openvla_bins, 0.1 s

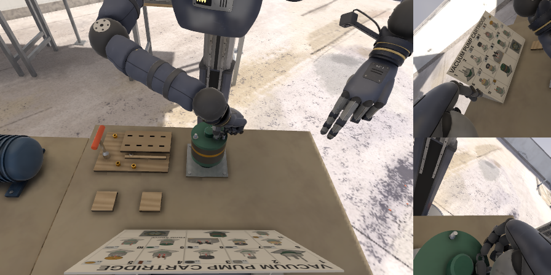R 51 -7 698, -7 66 75, 67 -53 52, 3, tips 17 33 107, 18 58 108, 6 43 74, -10 40 66, -21 39 59. L 300 -45 520, -6 66 75, 62 -56 55, 96, tips 15 12 123, 23 -105 125, 7 -106 126, -10 -40 66, -21 -39 60. Base. Camera 1490, 6 -66 -75

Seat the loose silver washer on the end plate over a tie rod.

128 128 128 128 128 128 0 129 130 127 129 126 127 128 128 126 128 128 126 128 128 126 128 128 128 128 128 128 255 128 128 128 128 128 128 128 128 128 128 128 128 128 128 128 128 128 128
